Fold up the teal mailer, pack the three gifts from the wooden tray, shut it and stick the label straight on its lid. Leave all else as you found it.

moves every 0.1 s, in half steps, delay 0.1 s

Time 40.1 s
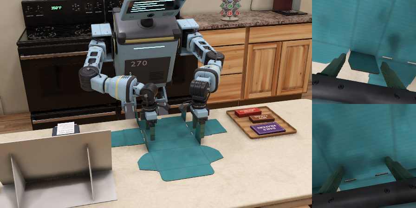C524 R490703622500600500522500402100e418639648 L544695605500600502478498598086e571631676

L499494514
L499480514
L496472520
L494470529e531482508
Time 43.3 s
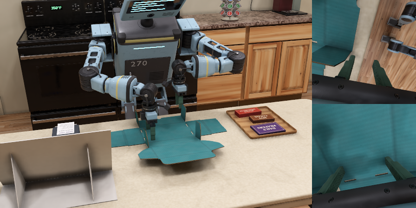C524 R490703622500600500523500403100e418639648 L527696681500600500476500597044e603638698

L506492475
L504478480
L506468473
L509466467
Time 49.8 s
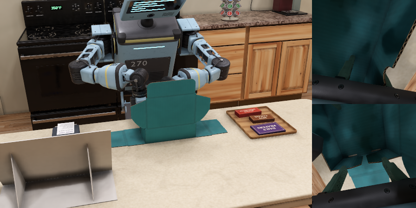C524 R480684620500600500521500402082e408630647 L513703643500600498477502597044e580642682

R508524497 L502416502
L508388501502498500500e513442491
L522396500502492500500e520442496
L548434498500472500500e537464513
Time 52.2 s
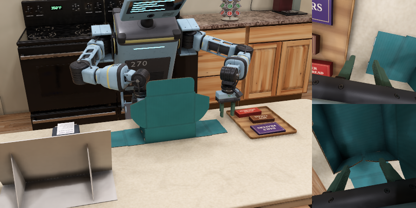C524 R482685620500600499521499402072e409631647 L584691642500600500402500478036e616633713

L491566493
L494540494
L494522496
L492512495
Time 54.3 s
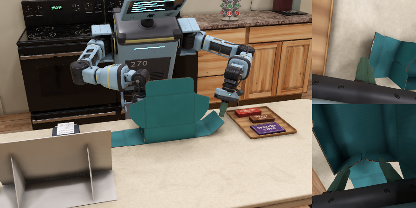C524 R482685620500600499521499402072e409631647 L575688638470592473409464480000e620636723

L450450478461484539500
L467468487476488524500
hold
L500500496498500502500
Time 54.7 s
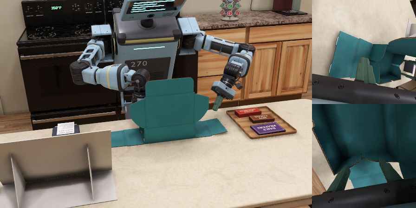C524 R482685620500600500521499402071e409631647 L567679635455574450422440482000e624637733

hold
L500502498
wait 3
L500500500
hold
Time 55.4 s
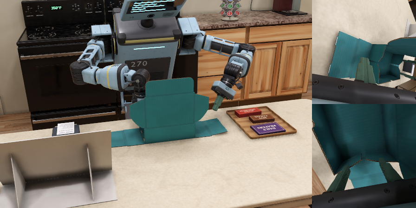C524 R482685620500600499521499402071e409631647 L567679635454574450422440483000e624637734

hold
hold
L535508507517504483500
L568512517532508467500
L574516518537510461500
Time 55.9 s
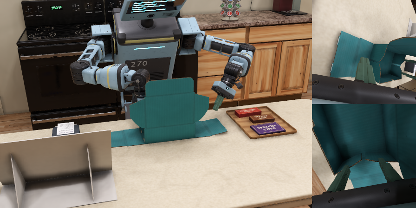C524 R482685620500600499521499402071e409631647 L570680636458578454419445481000e624636733

L561526515539510461500
L541546509539510459500e477494436
L518564503537510461500
L502578498533508465500
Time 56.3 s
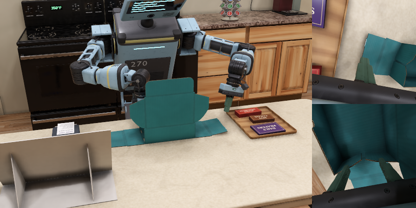C524 R482685620500600499521499402071e409631647 L583686640481596481406476477000e621634723

L494584496526506472500
L492568497515504485500
L494542496
L494524496
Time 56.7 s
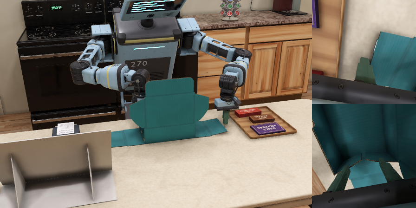C524 R482685620501600499521499402071e409631647 L582700640499600500402499480000e613638711

L492512497
L488506495
L482506495500500500500
L484506495
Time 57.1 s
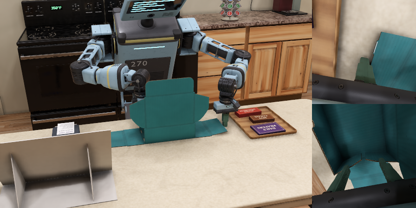C524 R482685620500600499521499402071e409631647 L581704640500600500402500480000e612640710

hold
L492506497
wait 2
L492502497
L494498496
L494490496
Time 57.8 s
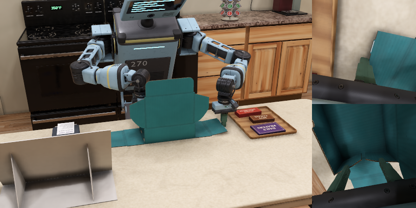C524 R482685620500600499521499402071e409631647 L580704639501600500402501480000e612640709

L494482496498500504500
L490472495493500511500
L487464493487500519500e520484525
L485458489478500530500
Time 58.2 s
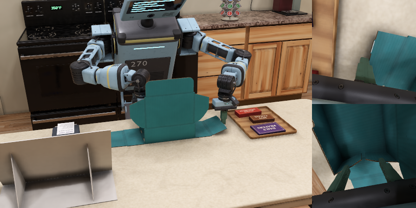C524 R482685620500600499521499402071e409631647 L579699639496600497402496480000e613639710

L481452487471498538500
L475446486463492543500
L467442485457488545500
L456444481457484543500
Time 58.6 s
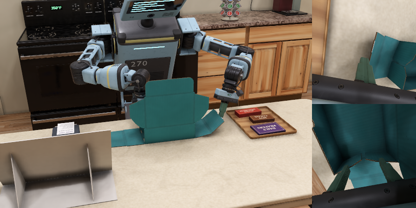C524 R482685620500600500521500402072e409631647 L574688637469591473409463481000e619637721

L454452481461484539500
L471472486478490524500
L489490493493496509500
L498500496
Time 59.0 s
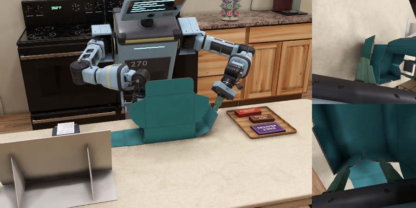C524 R482685620500600500521500402073e409631647 L567679634454574451422440484000e623638732

hold
L500504498500500500540
L500504498500500500540
L500502498500500500540
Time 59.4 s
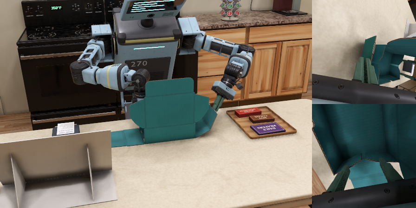C524 R482685620500600500521500402073e409631647 L567679634454573450422440484011e623638733

L498502496500500500540
L498502496502500500540
L498502498502500500531
hold
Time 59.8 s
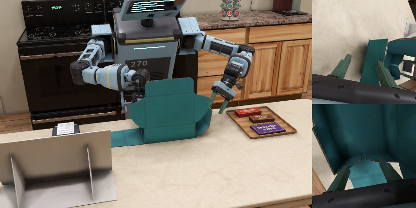C524 R482685620500600499521499402071e409631647 L567679634454574451422440484069e623638732

L500504498
L496502496498500502500
L471498486495498508500
L446492476491496515500e490512481
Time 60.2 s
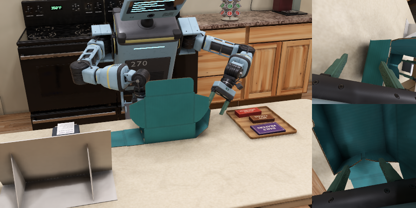C524 R482685620500600499521499402071e409631647 L566679634453572449423438484078e623638733

L434492473493498517500e488514471
L434496475497500514500
L438502477499500508500
L444506476
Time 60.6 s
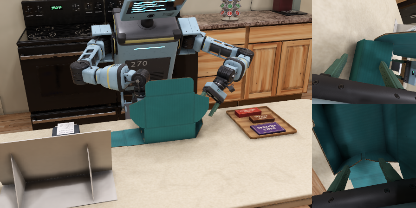C524 R482685620500600500521499402071e409631647 L552677629446564446431429486078e621642727

L446512478
L452518480
L458524481502498496500
L465528483503498490500
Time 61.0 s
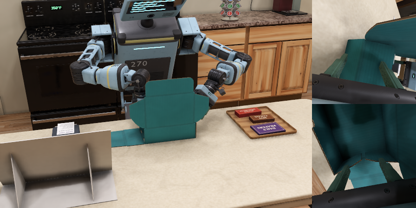C524 R482685620500600499521499402071e409631647 L541680625446564446431429486078e616646719

L469526482505500482500
L473526484506500471500
L485528487509500459500e465486443
L499534490510500449500e463478441
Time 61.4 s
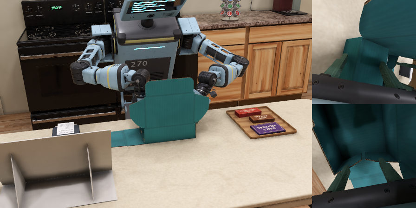C524 R482685620500600499521499402071e409631647 L534685622457574448420442484078e610648711

L517536493512498443500e463476443
L530540496513498441500
L532548494514498443500
L524550494510500451500
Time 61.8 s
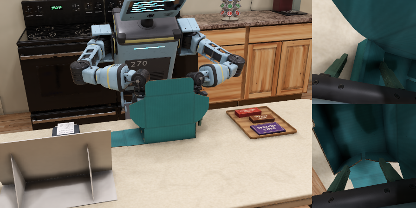C524 R482685620500600500521500402072e409631647 L538693622492589455404481480079e602643699

L514534497506500471500
L506512498503500490500
hold
hold
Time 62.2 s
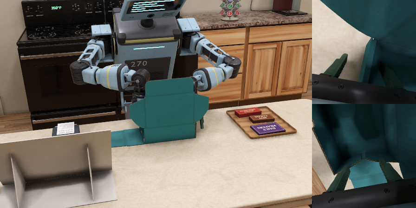C524 R482685620500600500521500402072e409631647 L540698621508591459402500480079e596643693

L500502496500500500460
L500502498500500500460
L500500498500500500460
L502500498500500500460
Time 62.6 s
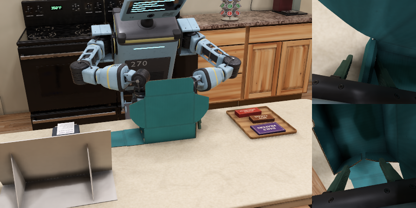C524 R482685620500600500521500402072e409631647 L540698621508591459402500480048e596643693

L502500498500500500466
hold
L506502498
hold
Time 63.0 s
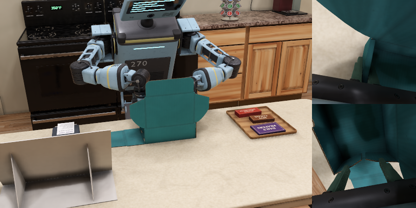C524 R482685620501600500521500402072e409631647 L540698621508591458402500480009e596643693

hold
L504502498500498500497
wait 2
L502508498
L502514498
L502524498
L502536498
L502544498502500500508
L502546498
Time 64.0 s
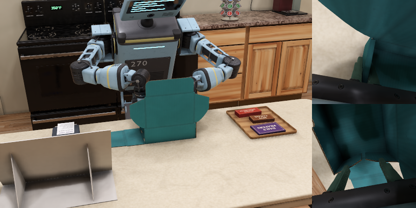C524 R482685620501600500521500402072e409631647 L540699621508590458402500481009e596644693

L502542498502498500500
hold
hold
hold
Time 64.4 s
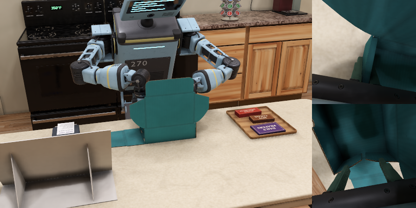C524 R482685620501600500521500402072e409631647 L540701621508591459402500480010e595645693

hold
hold
R484490495500510502460 L502524496
R467464493500524502460 L502518496
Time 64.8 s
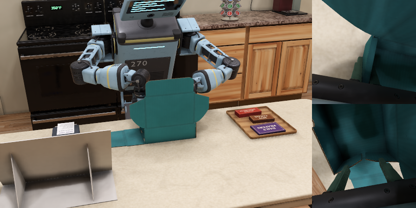C524 R482685620501600500521500402072e409631647 L540701621508591459402500480010e595645693

R451464486500540500460 Le500500502
R441488485500550500460 L502516496
R432504481500556500460
R430508481500558500471e443498516
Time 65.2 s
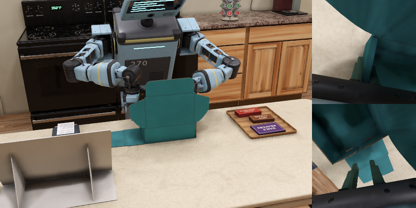C524 R470679618500600500488500401021e401628648 L540701621508591460402500480010e595644693

R430506481500558500500
R430506483500558500500
R430508483502558500500
R430510483502558500500
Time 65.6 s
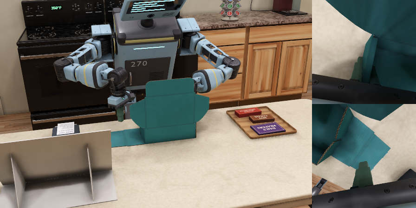C524 R455681614500600500447500415000e389629652 L540701621508591460402500480010e595644693

R436518483500558500500
R445530486500556500500
R453544488500558500500e471508518
R459556489500558500500e479514516
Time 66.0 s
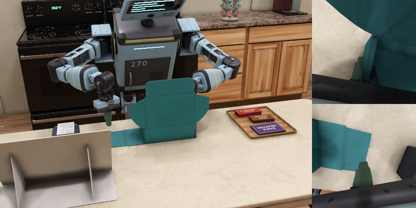C524 R443684612500600500419500441000e380631657 L540701621508591460402500480010e595644693

R469568490500552500500
R479574494500542500500
R492562497500524500500
R502544498
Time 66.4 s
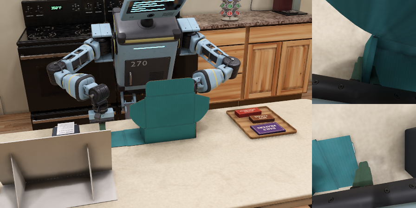C524 R435700610500600500402500479000e377635660 L540701621508591460402500480010e595644693

R508526499
R510512501
R516508503500500500500
R518508503
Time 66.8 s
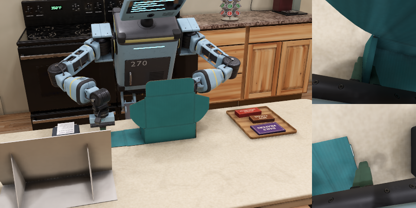C524 R436703610500600499402500481000e378638660 L540701621508591460402500480010e595644693

R518508503
hold
hold
hold
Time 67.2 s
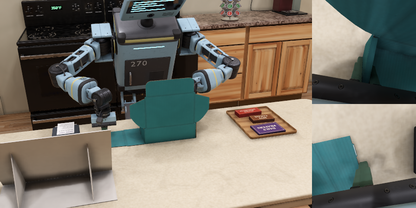C524 R437703610499600499402499481000e379638660 L540701621508591460402500480010e595644693

R512508503
R516506505502500498500
R512502505
R510498503
R510492501
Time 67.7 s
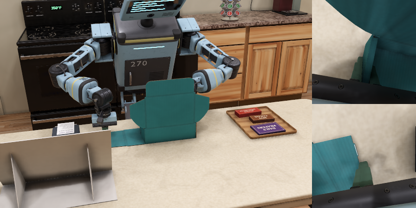C524 R438703611499600500402499481000e380638660 L540701621508591460402500480010e595644693

R510482501500498496500
R514472501499498488500
R518462499496500476500
R524454498493500462500e456484526
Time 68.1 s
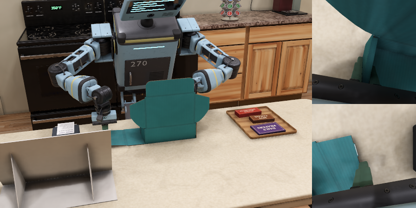C524 R439700611502600499402502481000e378637660 L540701621508591460402500480010e595644693

R528450500488502451500e447490536
R534444497482506443500e440498549
R542442499477510440500
R550442500477514442500
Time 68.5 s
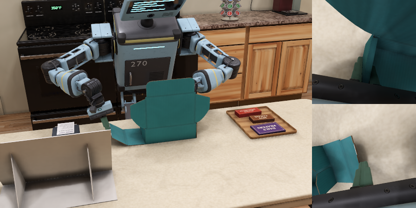C524 R443689611533594490407531483000e367635668 L540701621509591460402500480010e595644693

R552448502480516447500
R534468501487510467500
R512490499
hold
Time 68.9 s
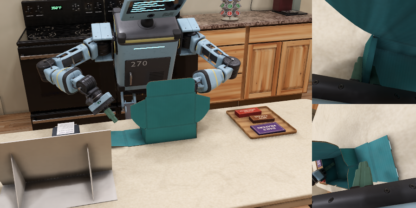C524 R452679611561574473421560485000e360637676 L540701621509591460402500479010e595644693

hold
R471512494508496521500
R443522492513492541500
R435526491518490549500
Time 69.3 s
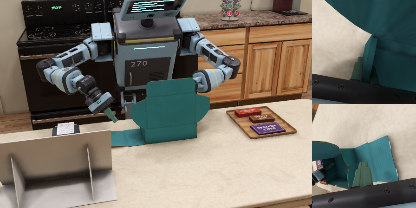C524 R450680611558578475418556485000e360636675 L540701621509591460402500479010e595644693

R441530493518490549500
R458540495518490549500e543490457
R476552496518490551500
R494564496516492547500
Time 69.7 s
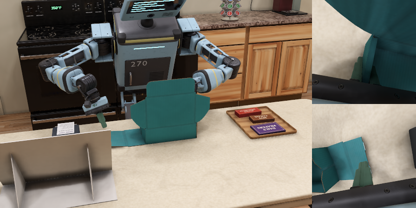C524 R438687610527596490405525483000e366634668 L540701621509591460402500479010e595644693

R506572500513492539500
R510562501508496523500
R510546501
R512524501
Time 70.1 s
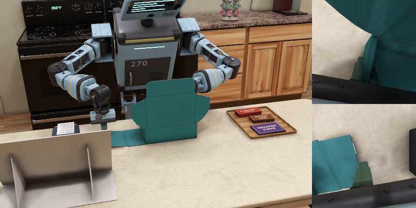C524 R438700610500600500402500479000e379637659 L540701621509591460402500479010e595644693

R516508503
R516494503
R514484501500498496500
R516472499499498486500
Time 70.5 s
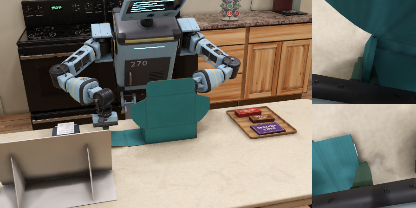C524 R439703610499600500402499480000e381639659 L540701621509591460402500480010e595644693

R518462499496500476500
R524456498493502462500e456488526
R526452498488504451500
R532446498484508445500
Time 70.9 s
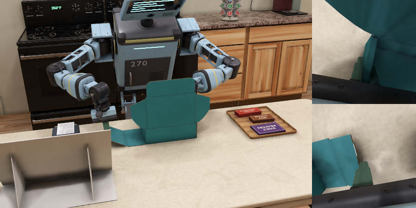C524 R442695610515599497403514480000e375637662 L540701621509591460402500479010e595644693

R538442497479512439500
R546444498477516442500
R548450502480516449500
R532470502488510469500
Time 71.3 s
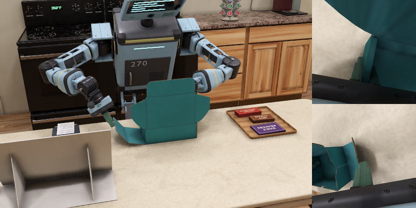C524 R450683610553583480415550483000e363637672 L541701621509591460402500479010e595644693

R512490499
hold
hold
R502502498502500500540
